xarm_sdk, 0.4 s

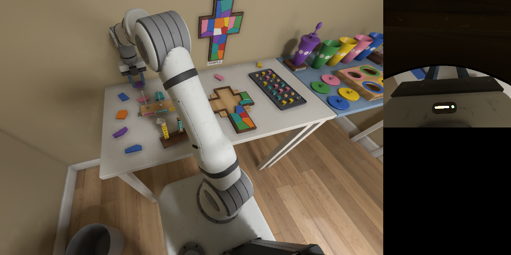R 659 195 33, 0 0 -100, 9 -100 0, 41. Camera -8 128 527, 54 -18 -82, -31 -95 0
arm.set_servo_cartesian([659.3, 194.5, 33.2, -179.9, 0.0, 5.1])
arm.set_gripper_position(317)

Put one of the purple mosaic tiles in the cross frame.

arm.set_servo_cartesian([620.9, 122.4, 51.9, -179.8, -0.1, -27.7])
arm.set_gripper_position(271)
